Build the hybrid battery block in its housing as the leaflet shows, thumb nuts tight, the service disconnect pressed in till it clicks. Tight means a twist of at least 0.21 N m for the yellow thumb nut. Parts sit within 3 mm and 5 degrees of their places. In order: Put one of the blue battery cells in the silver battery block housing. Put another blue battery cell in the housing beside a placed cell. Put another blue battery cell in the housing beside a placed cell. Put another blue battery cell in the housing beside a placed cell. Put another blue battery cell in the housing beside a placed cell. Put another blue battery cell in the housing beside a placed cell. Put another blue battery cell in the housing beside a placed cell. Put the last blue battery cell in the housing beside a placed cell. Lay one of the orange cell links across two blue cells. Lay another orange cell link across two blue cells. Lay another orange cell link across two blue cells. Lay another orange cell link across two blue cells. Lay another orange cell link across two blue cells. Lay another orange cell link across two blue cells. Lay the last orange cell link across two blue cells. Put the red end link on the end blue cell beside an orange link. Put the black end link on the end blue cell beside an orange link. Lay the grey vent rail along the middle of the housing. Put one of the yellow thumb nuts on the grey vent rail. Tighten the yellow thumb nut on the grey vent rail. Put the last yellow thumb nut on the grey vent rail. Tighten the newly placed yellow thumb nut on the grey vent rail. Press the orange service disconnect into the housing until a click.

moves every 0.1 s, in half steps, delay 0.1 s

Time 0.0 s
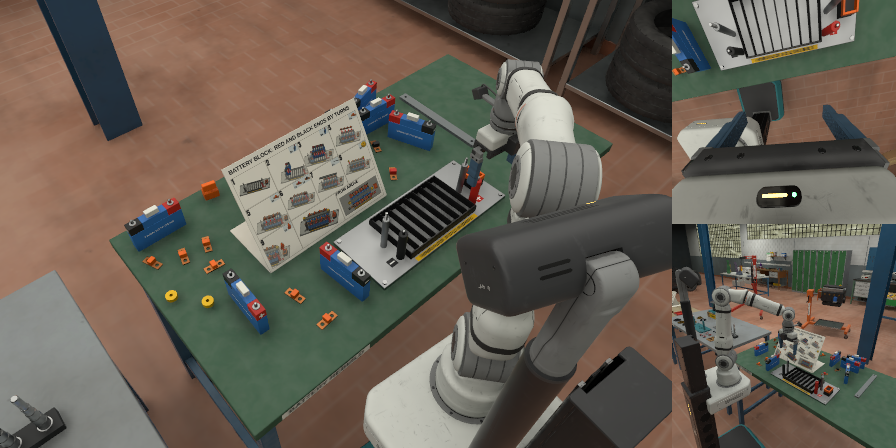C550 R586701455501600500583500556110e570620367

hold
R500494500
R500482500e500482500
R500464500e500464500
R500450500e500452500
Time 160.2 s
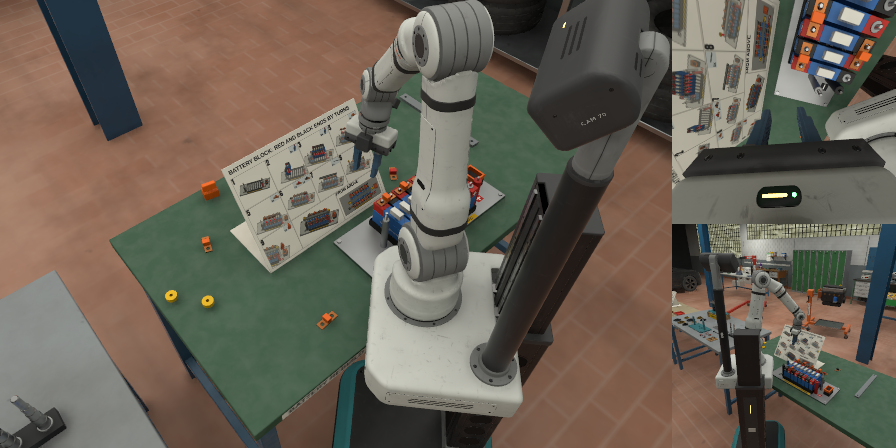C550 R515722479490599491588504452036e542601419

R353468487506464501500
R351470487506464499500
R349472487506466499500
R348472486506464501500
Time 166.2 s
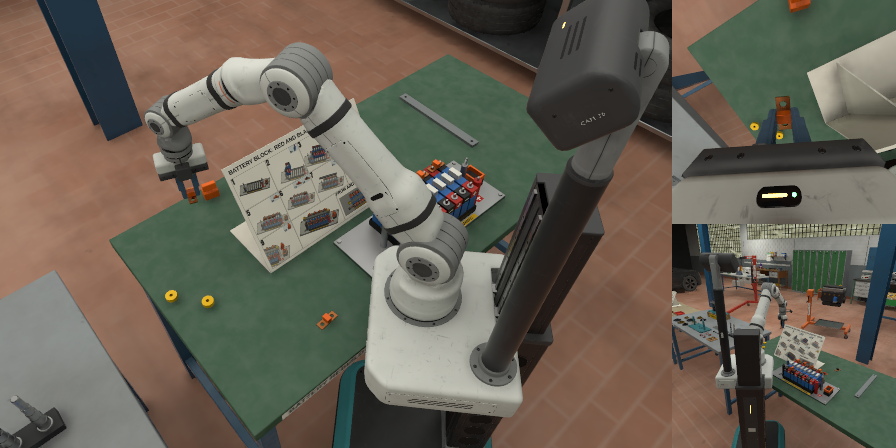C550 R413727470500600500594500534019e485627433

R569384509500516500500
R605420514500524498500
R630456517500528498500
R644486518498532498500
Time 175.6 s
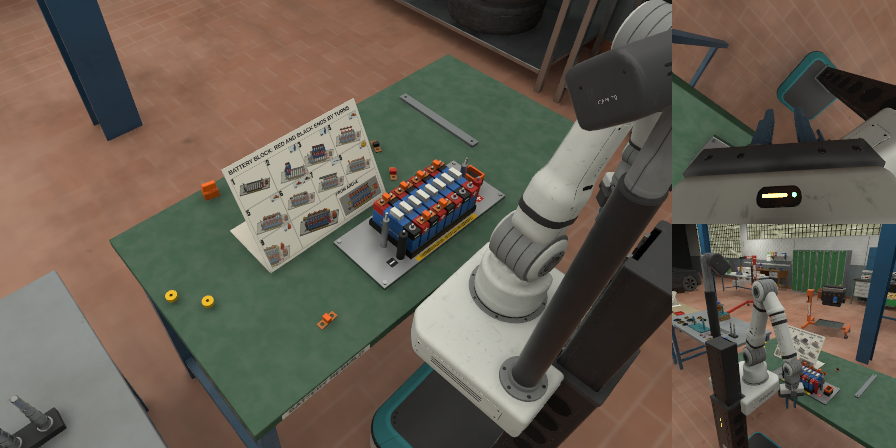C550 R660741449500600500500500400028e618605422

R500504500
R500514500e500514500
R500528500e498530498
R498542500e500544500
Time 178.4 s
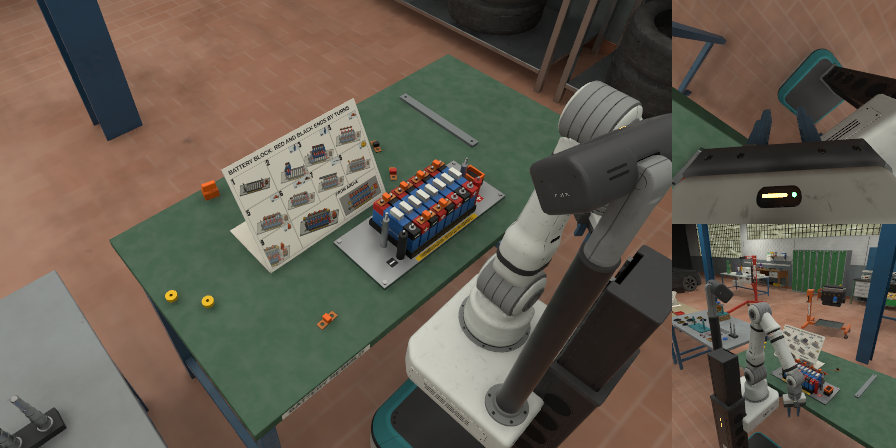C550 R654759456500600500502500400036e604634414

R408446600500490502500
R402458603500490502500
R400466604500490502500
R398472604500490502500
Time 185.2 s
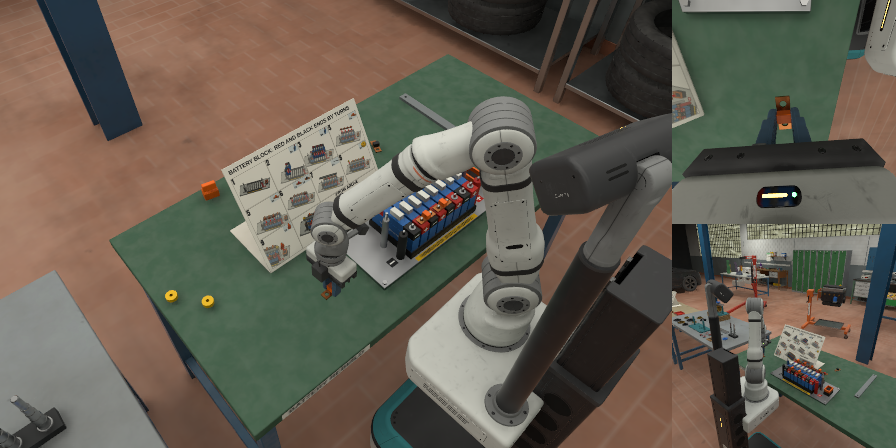C550 R498754419500600499571500429019e566636409

R562438614502502498500
R570450616502502498500
R578462617502504500500
R586472615
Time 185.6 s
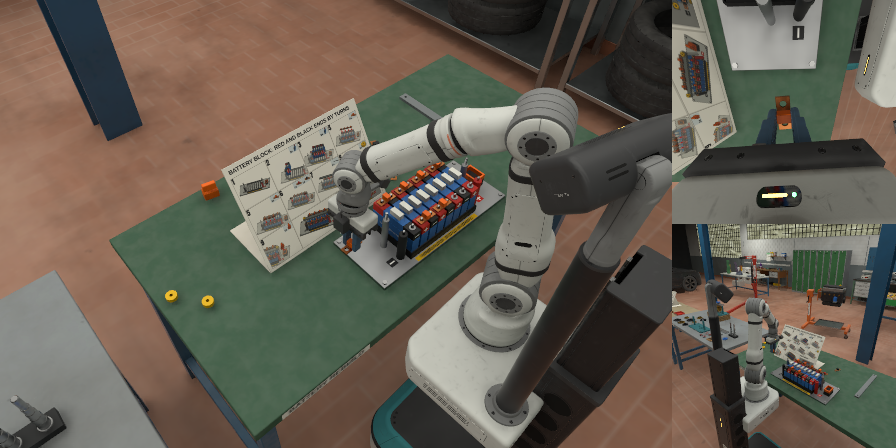C550 R511742442500600499570500428019e581633410

R596482611
R603488606502502498500
R609492596502504498500
R616494589
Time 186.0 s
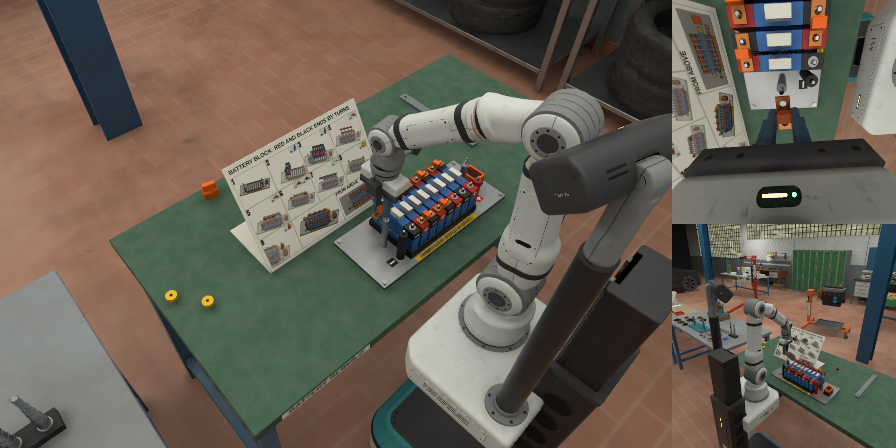C550 R531738463499600499568500427019e589633409

R622498582502502498500
R629502574502504498500
R632506567
R633512561
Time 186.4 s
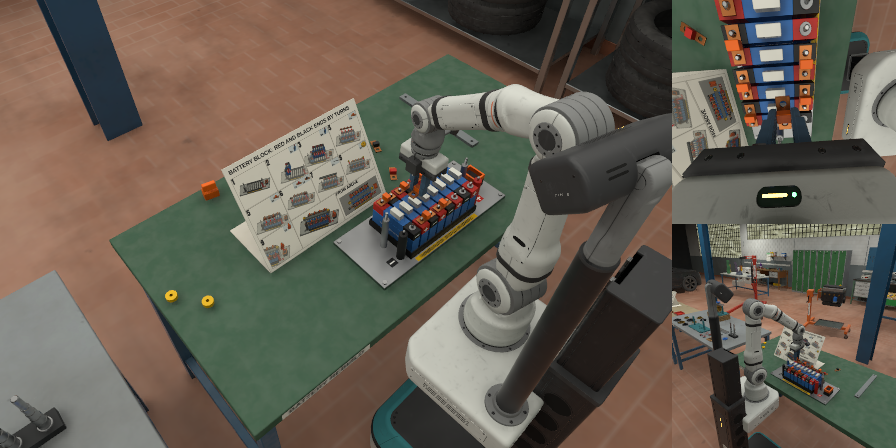C550 R555738479499600499566500425019e592633407

R623522553502502498500
R608532542
R575538528502502498500
R542536516
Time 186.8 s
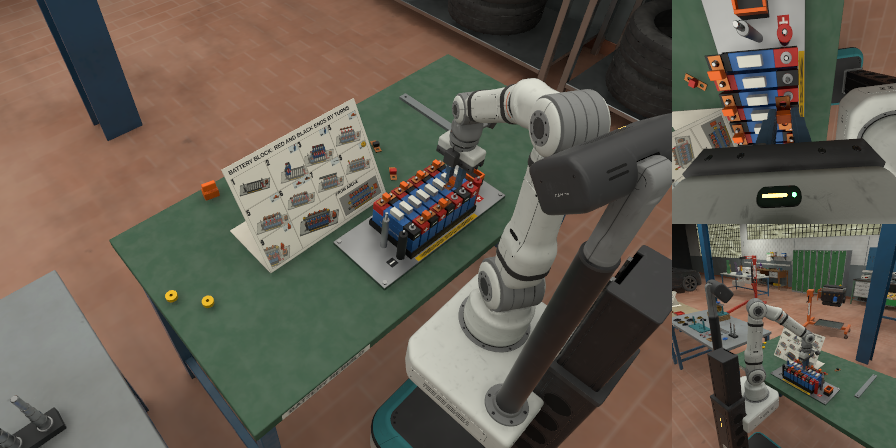C550 R578742489499600500565500424019e592633411

R516530507
R505520503
hold
hold
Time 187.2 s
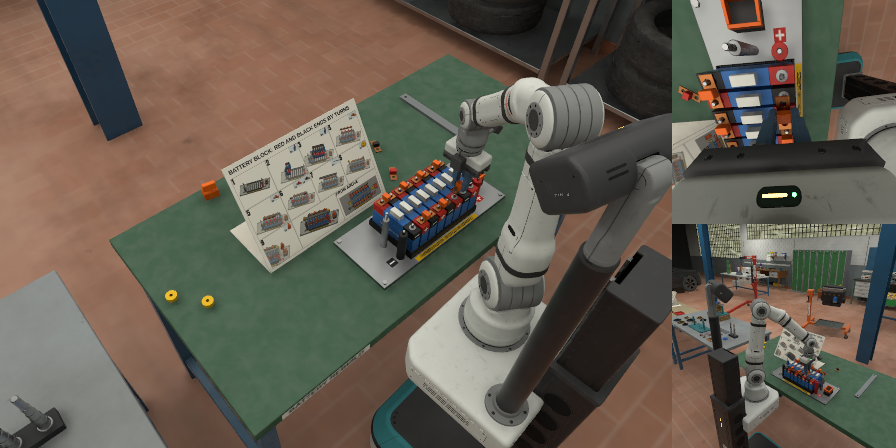C550 R582747490500600500565500424019e592633416

hold
R500502500
R502506500500502500500
R502510500498504500500
R502510500498504500500
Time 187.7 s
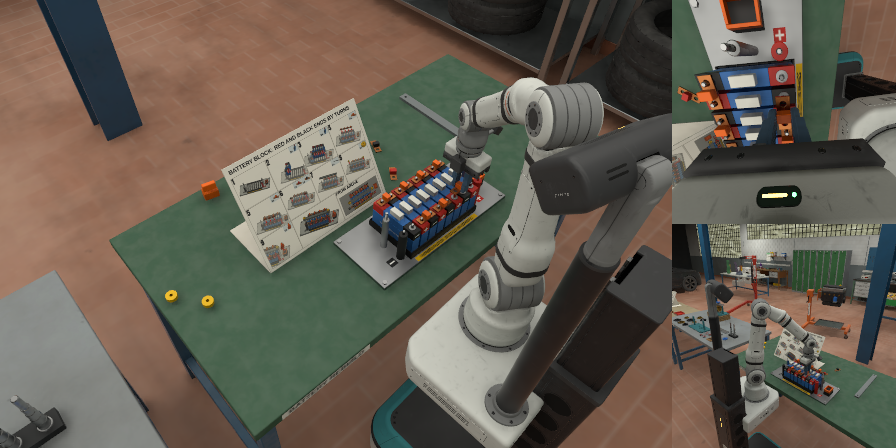C550 R582748490500600500565500424019e591633416

R502510500
R502512500
R500512500
R500512500
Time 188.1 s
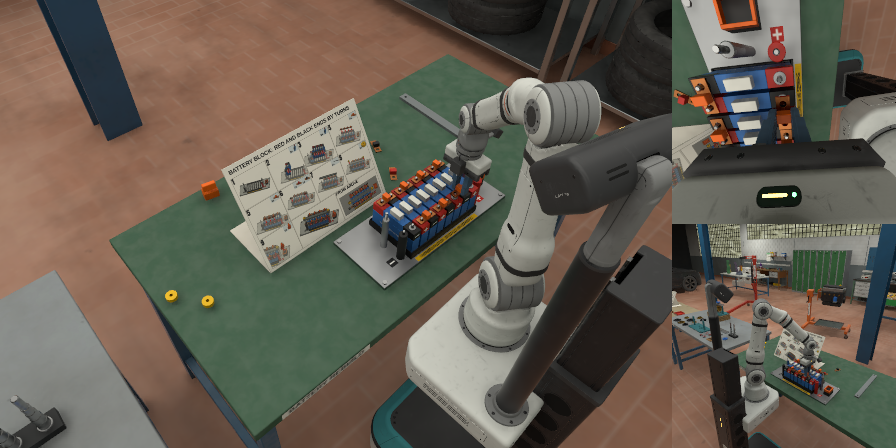C550 R582751490500600499564500423019e591634419

R500512500
R500512500
R500512500
hold
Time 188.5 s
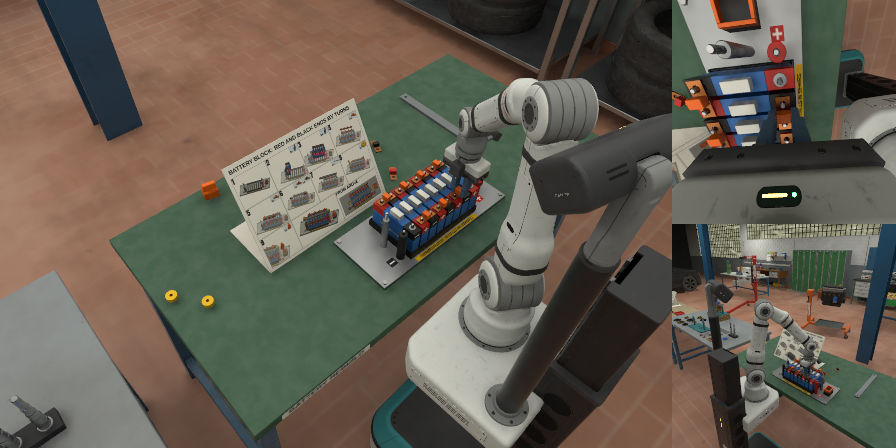C550 R582753490500600499564499423019e591634420

hold
R500504500500502500515
R500502500500502500509
hold
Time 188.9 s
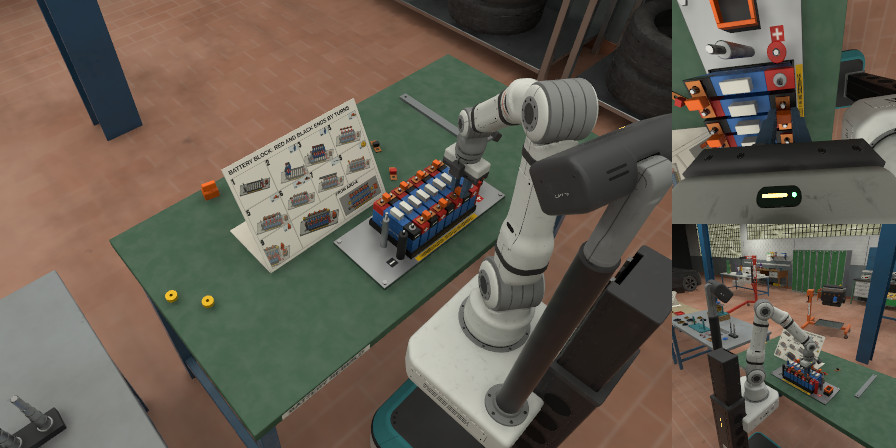C550 R582753490500600500563500422024e591634421

hold
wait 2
R500486500
R500472500500498500500
R498452502
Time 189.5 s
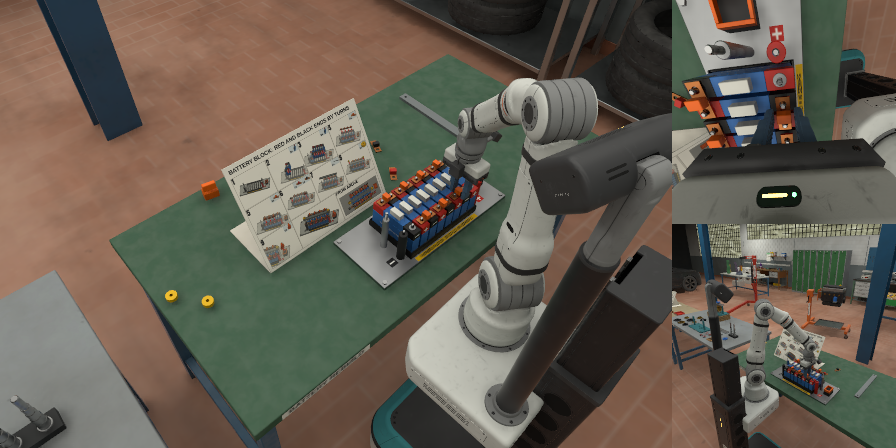C550 R582753490500600499563500422028e591634420

R492444510500494500500
R477450527500484500500
R460470547500474500508
R444490568500462500500
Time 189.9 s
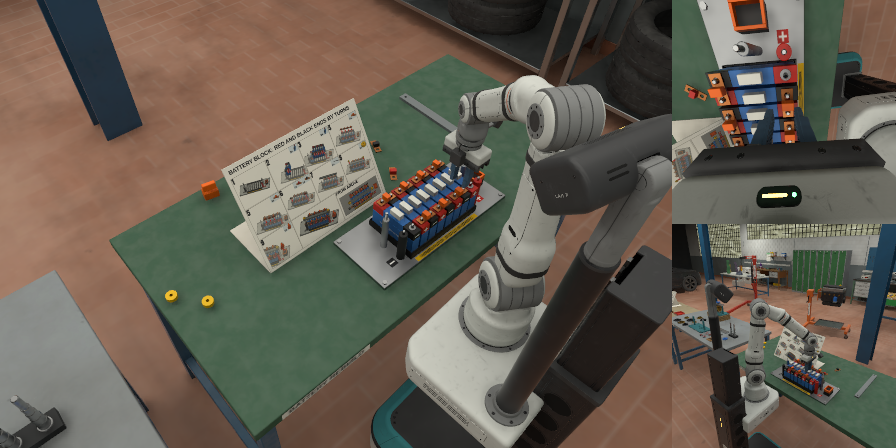C550 R579742493500600500569500427028e591633418

R435502582500454500500
R424512591500448500500
R420518598500444502500
R416524600500442502500
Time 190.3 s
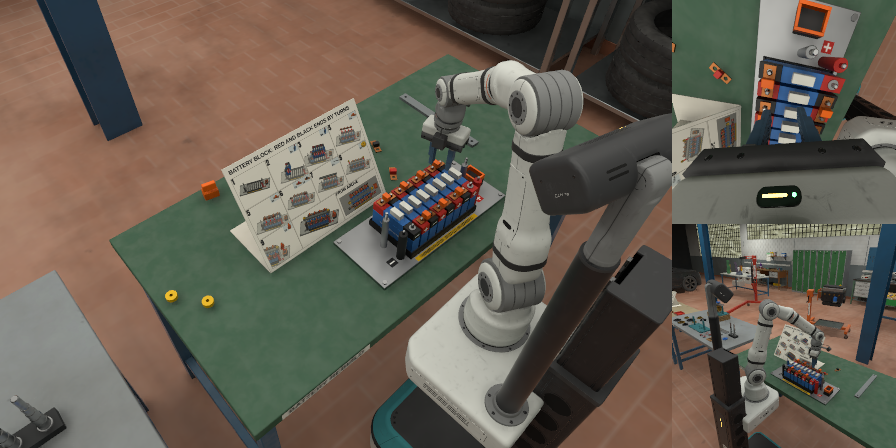C550 R568742508501600500586499449036e587636430

R418528600500442502500
R423536593502446502500
R433542583502452502500
R451548561502464502500
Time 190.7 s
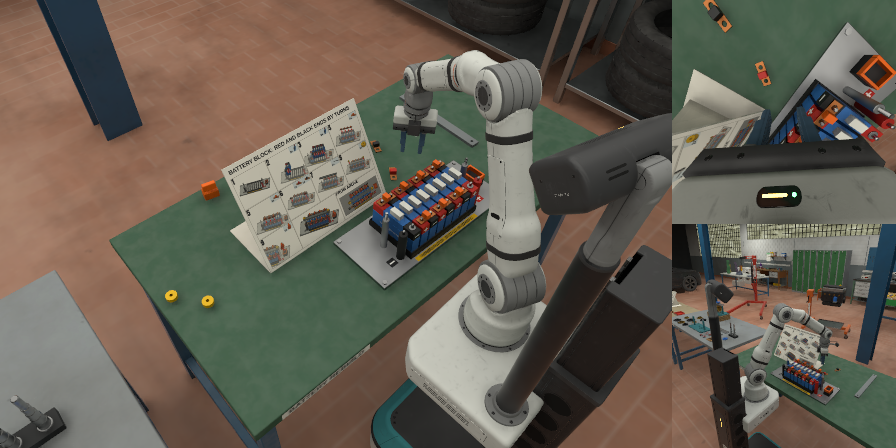C550 R550749529500600499600500490036e575647454

R469554539502478500500
R485562517502490500500
R495566505
R502560502
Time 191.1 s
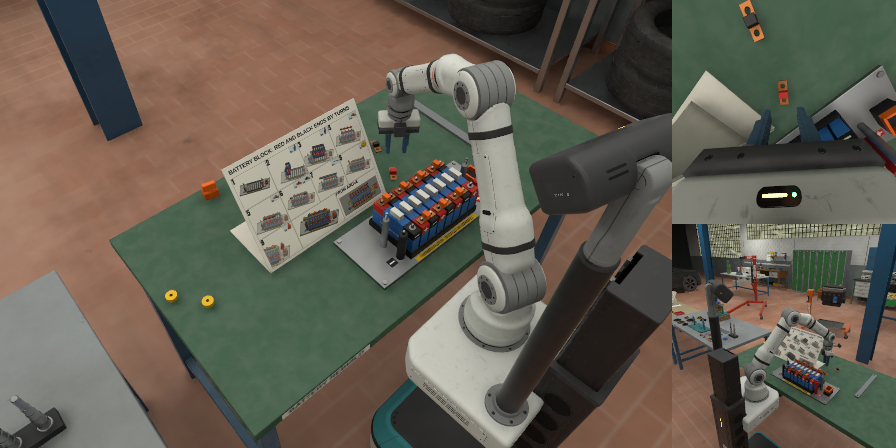C550 R544759536501600500600499504036e572653461

R502546500500500502500
R502530500
R500518500
hold
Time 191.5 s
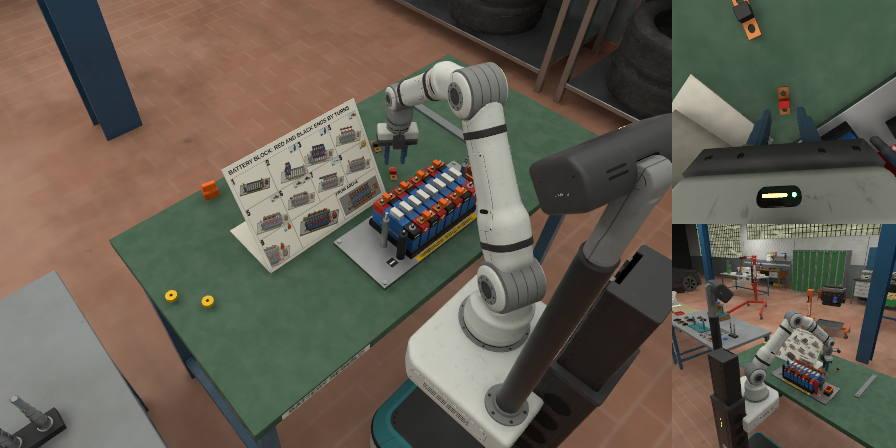C550 R544769537500600500600500505036e570656465

hold
hold
R500514500
R500530500
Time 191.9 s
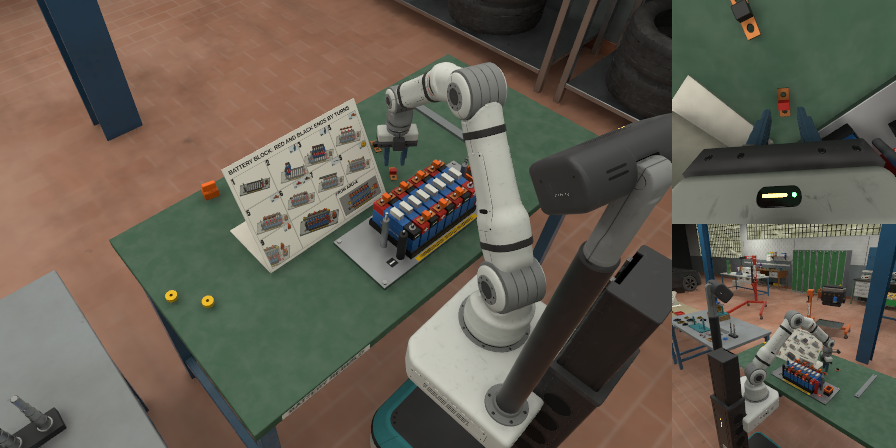C550 R544770537500600500600500505036e570657466

R500542500
R500542500
R502534500
R502522500
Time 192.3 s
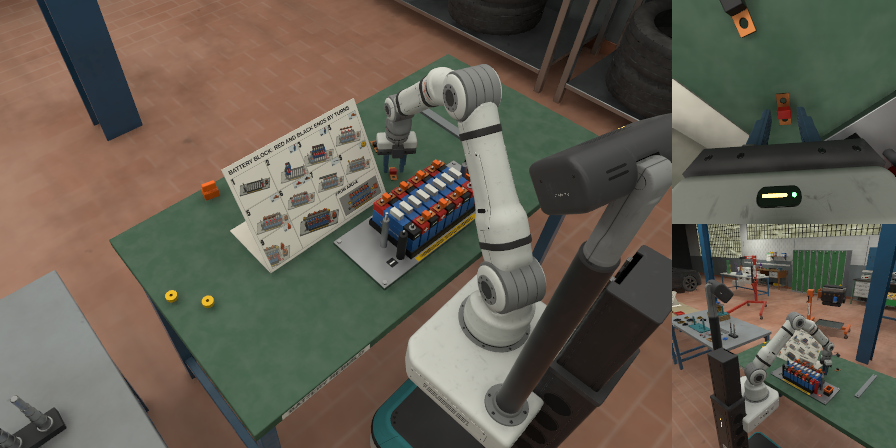C550 R544778537500600500600500505036e569659469

R500508500
hold
hold
R500500500500500500474
hold
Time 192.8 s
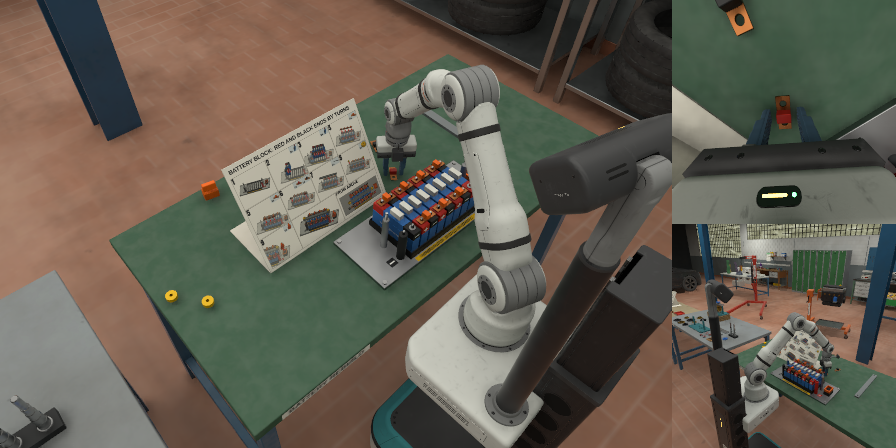C550 R544780537500600500600500505036e569661470

hold
hold
hold
hold
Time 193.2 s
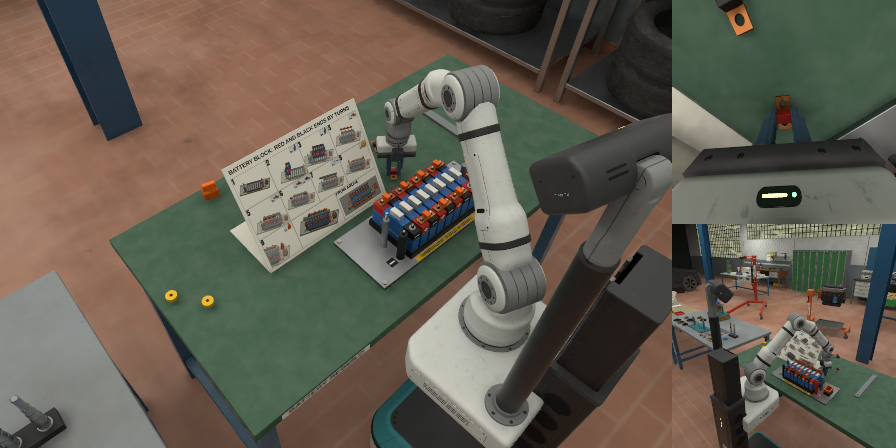C550 R544780537500600500600500505019e569661470

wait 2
R500484500
R500464500
R500430500
R502402500
R504378497500502500500
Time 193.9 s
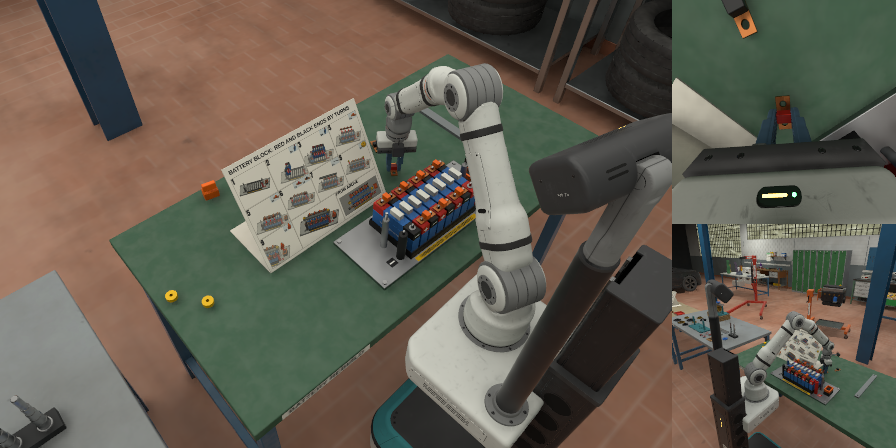C550 R544770537500600500600500505019e571656465

R513372491500506500500
R536388474500520500500
R564414454498532498500
R591442435498546498500
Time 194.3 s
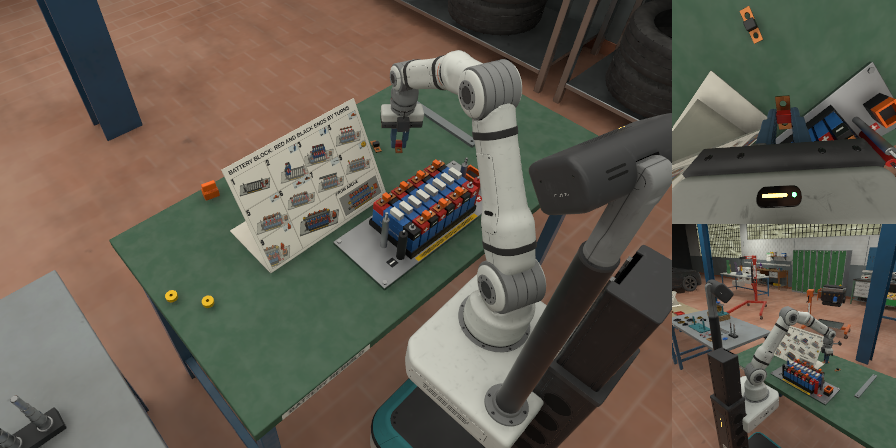C550 R547749535500600501600500499019e575648456

R609462423498556500500
R620480415500562500500
R621488413500562498500
R618494415500560498500
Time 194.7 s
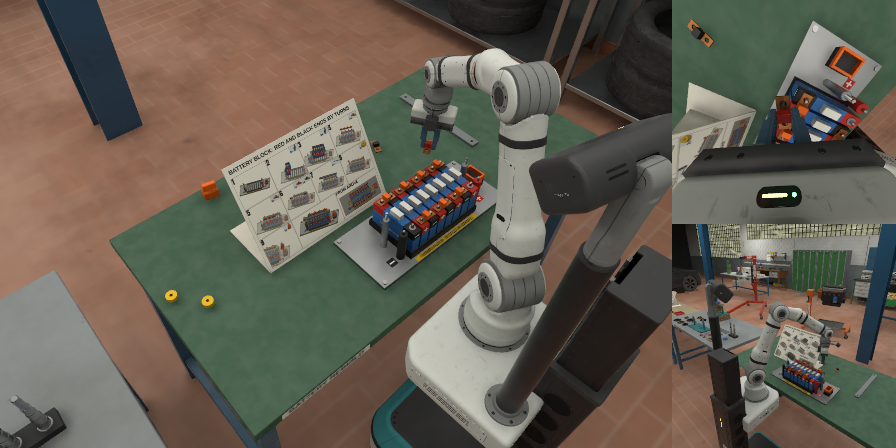C550 R570740518499600501591501458019e588637435

R611500421498556498500
R591512435498546498500
R568526452498536498500
R539538472500522498500
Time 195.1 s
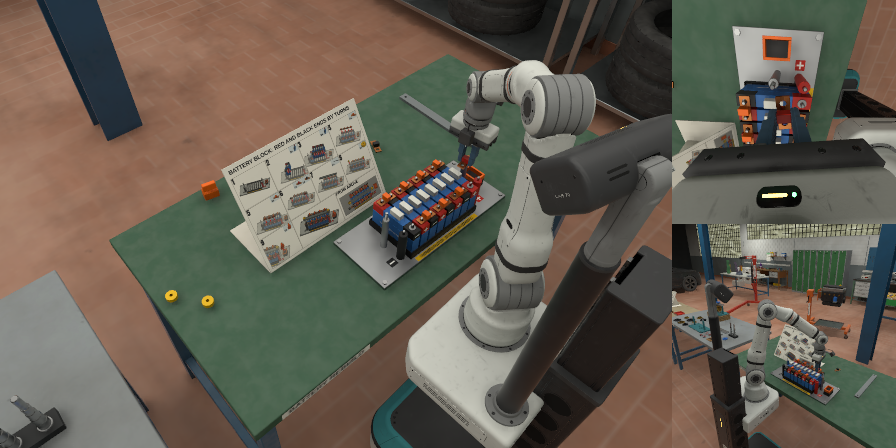C550 R589740504499600500573501431019e592635424

R520542488
R507534496500502500500
R502520500
R500508500
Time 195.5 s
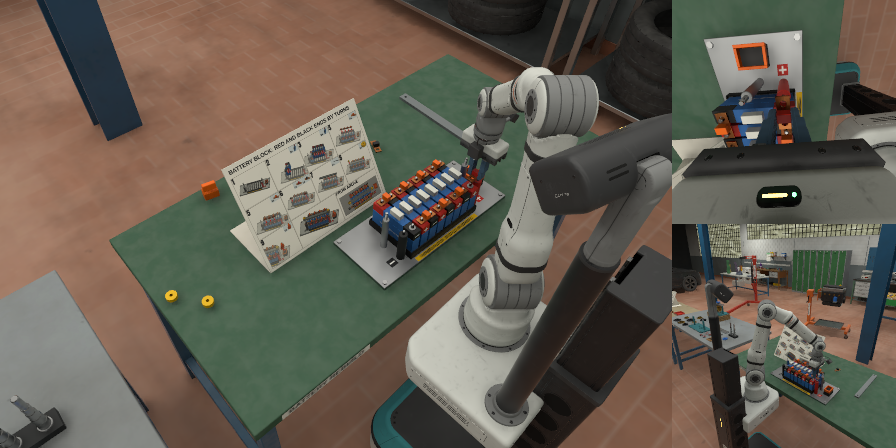C550 R594748501500600500566500425019e593635425

hold
hold
hold
hold
R500504498500502500500
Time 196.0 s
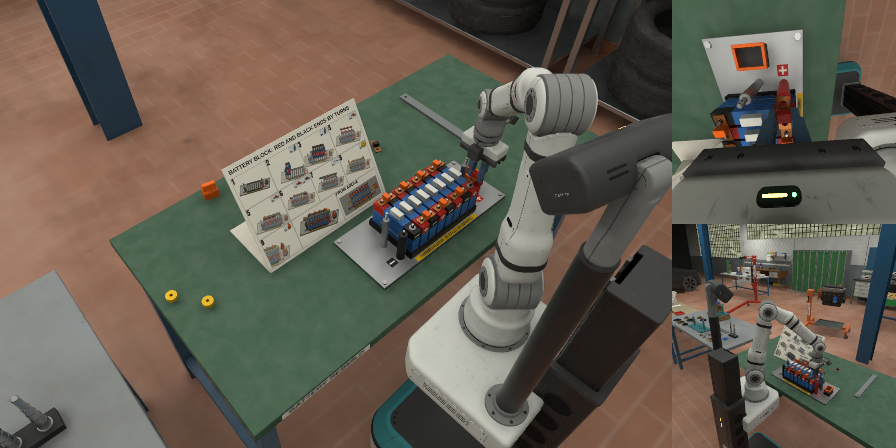C550 R594749501500600500565500424019e593635426

R500508498
R500510498
R500510500
R500512500
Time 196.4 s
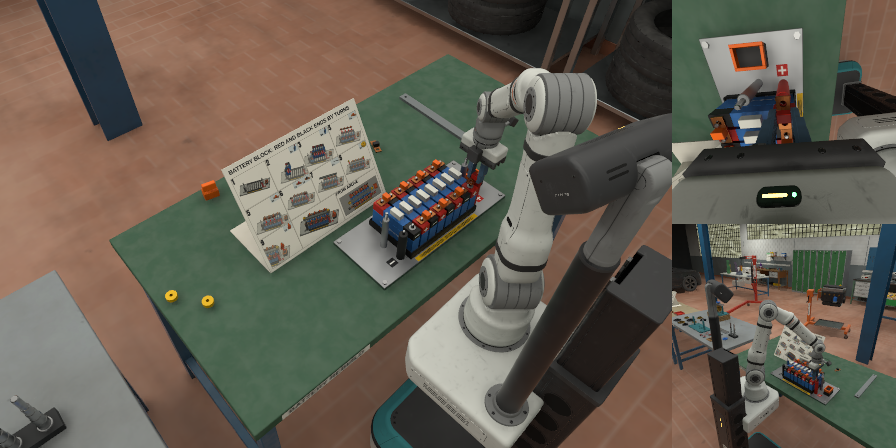C550 R594750500500600500565500424019e593635426

R502512500
R502512500
R500510500
R500510500
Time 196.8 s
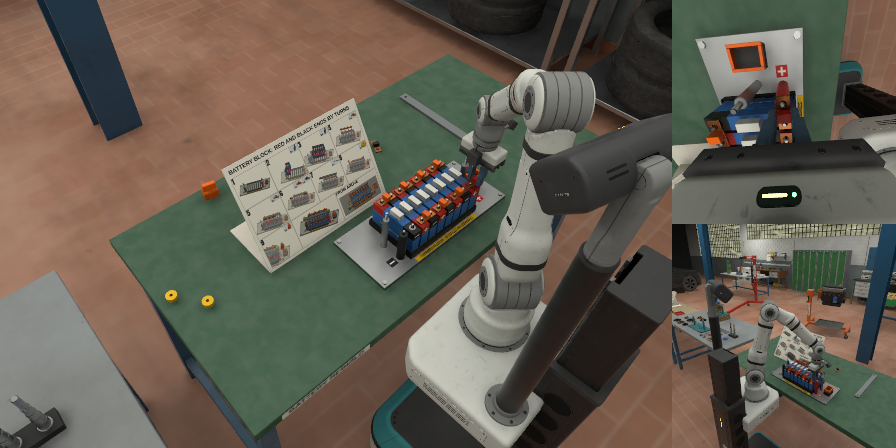C550 R594753500500600500565500424019e593635428

hold
hold
R500502500498500500515
R500502500498500500509
hold
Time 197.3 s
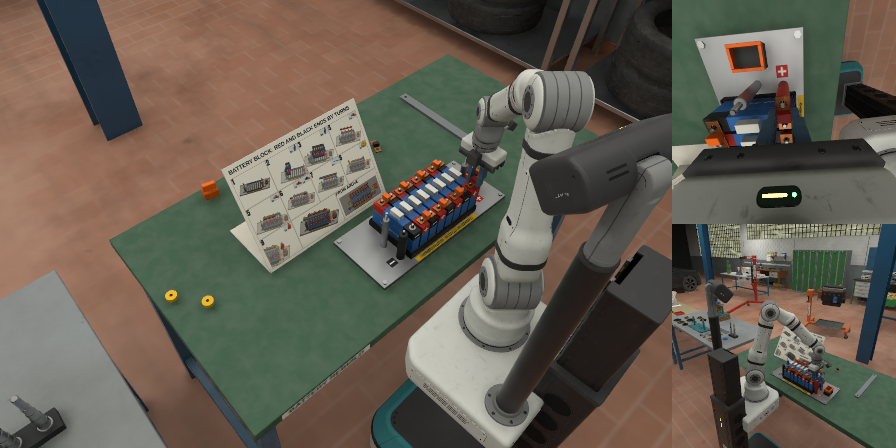C550 R594753500500600500565500424019e593636429

hold
hold
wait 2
R500484500
R500466500
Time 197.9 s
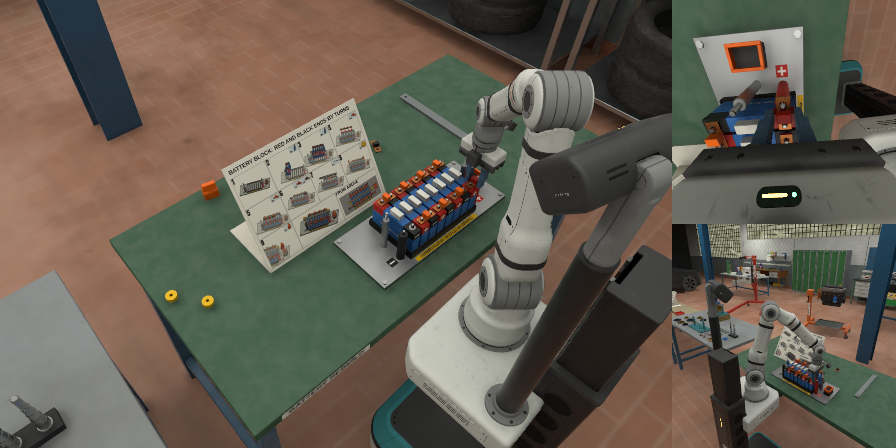C550 R594754500500600499565500424028e593636429

R497442505502498500500
R488428513500494500500
R468436535500482500500
R446458558500470500508
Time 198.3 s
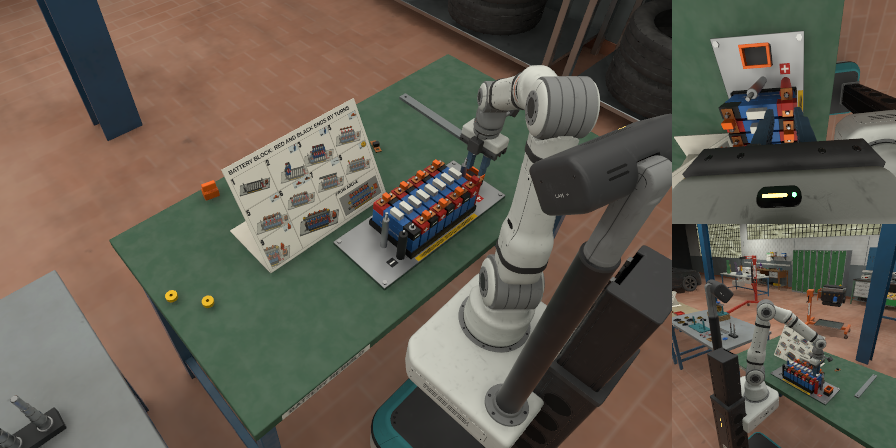C550 R593741502500600500567500426028e593634423

R425490582500458500500
R411512597500452500500
R403526607500448500500
R400532610500446502500
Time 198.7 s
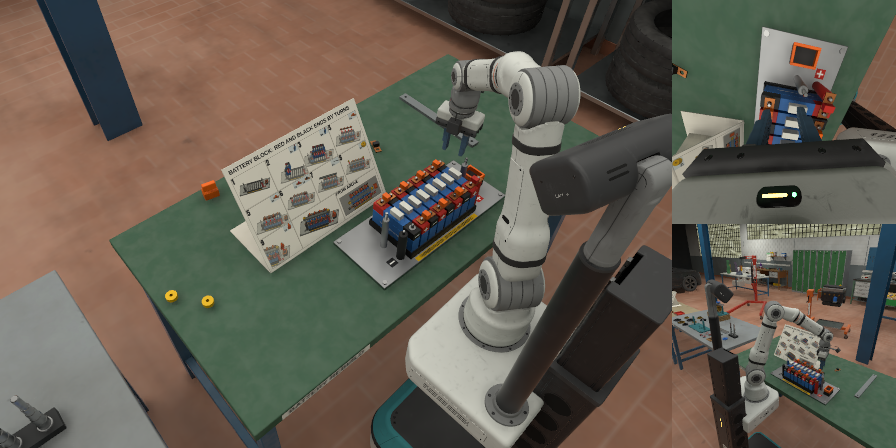C550 R575740522501600499588499452036e587639440

R400536610500444502500
R400538610502444502500
R400540610502446502500
R401544607502446502500
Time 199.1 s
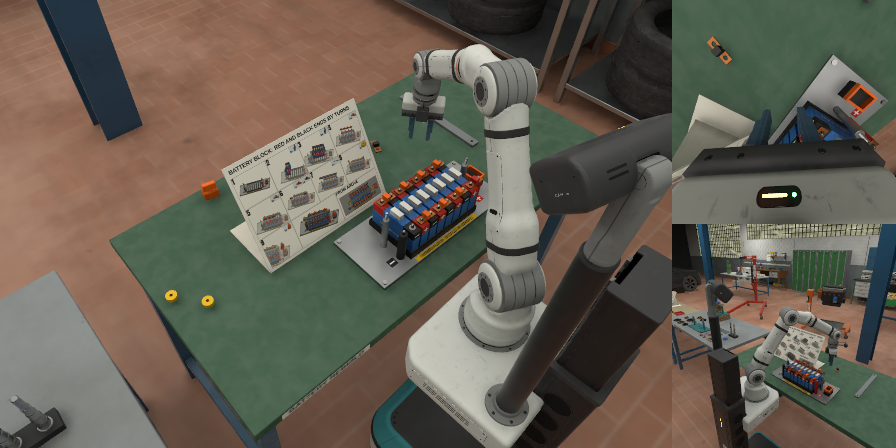C550 R558747541500600499599499484036e580648456

R407552604502448502500
R411560597502450502500
R426566580502460502500
R445566560500470502500
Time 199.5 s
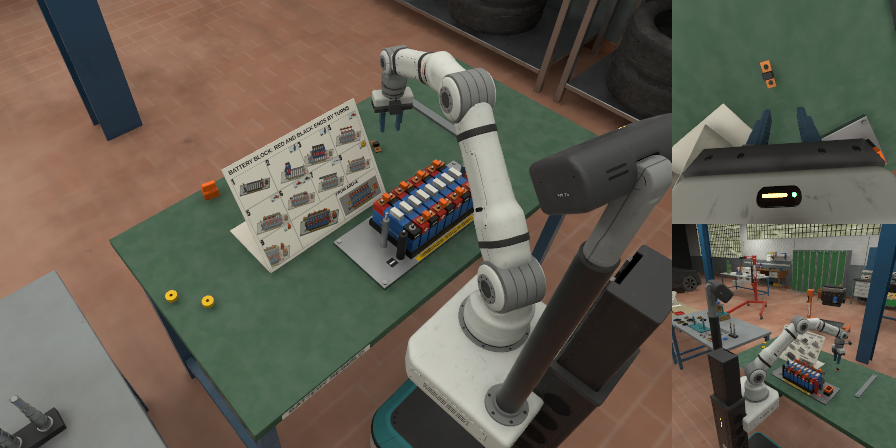C550 R539757561500600500598500519036e569666476

R467556539502480502500
R482544522502488500500
R492530510
R496522503
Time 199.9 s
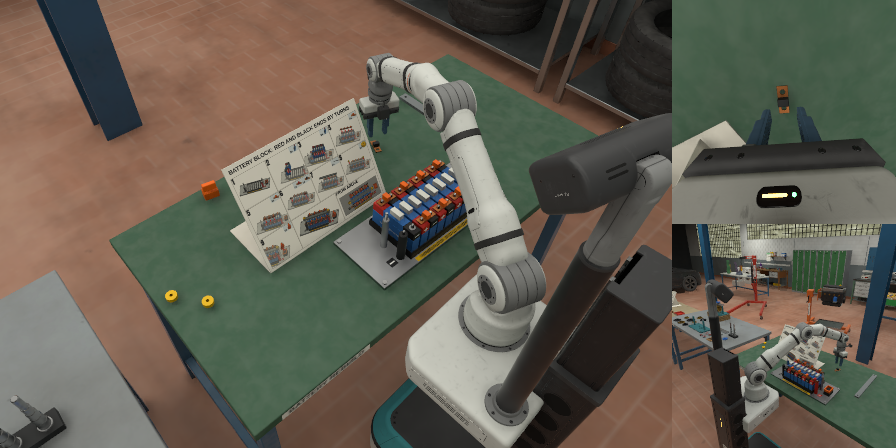C550 R533767568501600500595499531036e563679484

hold
R502504500
hold
hold
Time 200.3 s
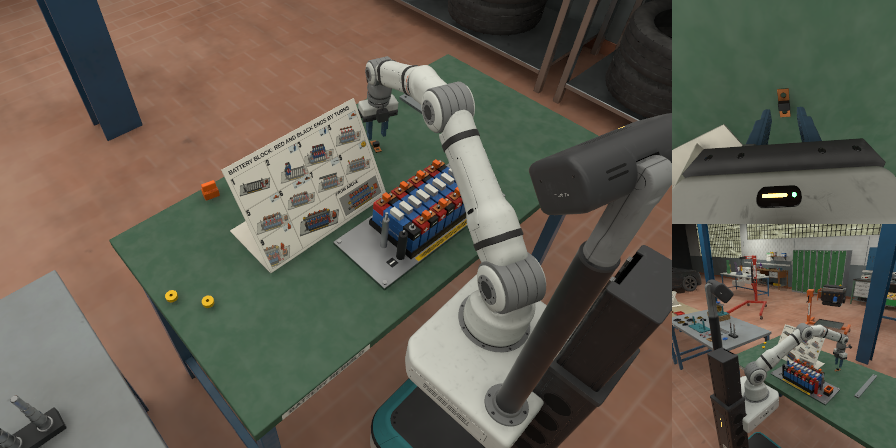C550 R533770568500600500595499531036e563681485

R500500500
R500508498
R500522498
R502536498
R500542500
